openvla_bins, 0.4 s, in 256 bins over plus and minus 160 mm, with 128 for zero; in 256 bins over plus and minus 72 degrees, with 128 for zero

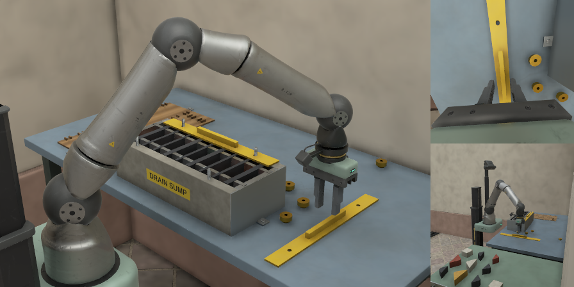R 250 138 1415, 1 91 42, -70 -29 65, 34. Base. Camera 777, -2 -91 -42

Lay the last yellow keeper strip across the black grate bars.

128 130 129 128 128 128 80 128 128 128
